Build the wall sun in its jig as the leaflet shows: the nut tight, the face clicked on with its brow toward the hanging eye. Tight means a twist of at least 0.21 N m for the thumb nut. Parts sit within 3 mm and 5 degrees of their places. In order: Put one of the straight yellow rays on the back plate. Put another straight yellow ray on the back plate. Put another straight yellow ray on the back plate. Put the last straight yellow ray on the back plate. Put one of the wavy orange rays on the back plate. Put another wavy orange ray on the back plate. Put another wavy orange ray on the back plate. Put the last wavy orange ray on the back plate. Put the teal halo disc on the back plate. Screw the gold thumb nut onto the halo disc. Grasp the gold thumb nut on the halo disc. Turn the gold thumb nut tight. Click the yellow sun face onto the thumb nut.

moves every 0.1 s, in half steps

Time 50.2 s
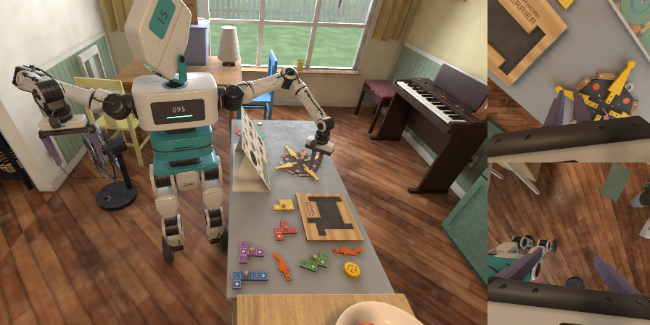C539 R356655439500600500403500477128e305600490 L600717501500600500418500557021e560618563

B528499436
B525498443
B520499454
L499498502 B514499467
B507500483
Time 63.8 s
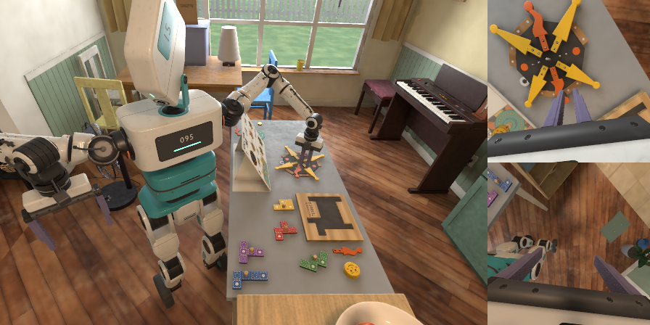C539 R397655360500600500419500441128e328600388 L589717512500600500585500448021e535612551

L516498381500532500500
L520498378500534500500
L518500378500532500500
L518502378498532500500
L518502378498532500500
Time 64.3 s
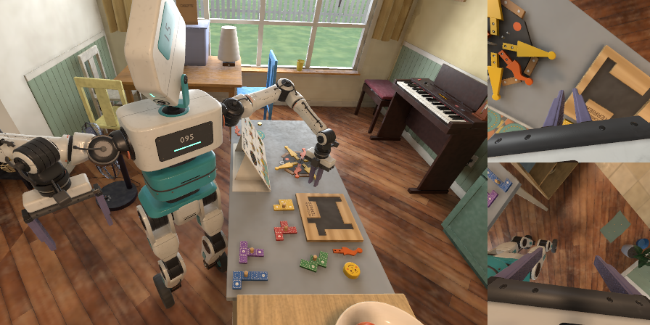C539 R397655360500600500419500441128e328600388 L594717478499600500565500424021e552623538

L518500378500532500500
L518498378500534498500
L518500378500534498500
L518500380500532498500
L518500378500532498500e531530400
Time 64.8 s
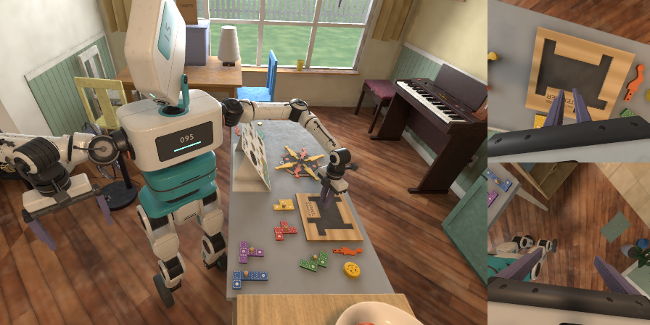C539 R397655360500600500419500441128e328600388 L598717443499600500538500407021e566636513

L518500378500532498500e525522391
L520498378500532498500
L518500380500532500500
L517504383498532500500
L516510389498530499500
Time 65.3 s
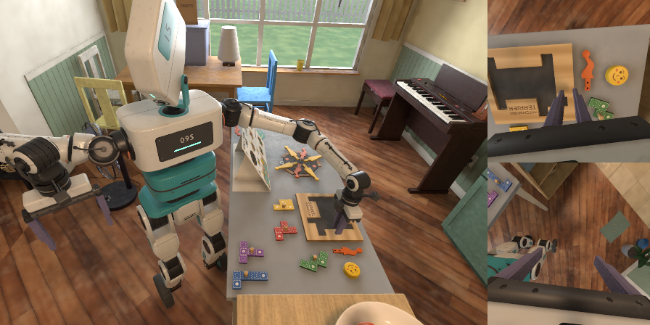C539 R397655360500600500419500441128e328600388 L603717410498600500507500400021e569641479

L514518412499524496500
L511526442499516496500
L507522469
L504512491500502498500
hold
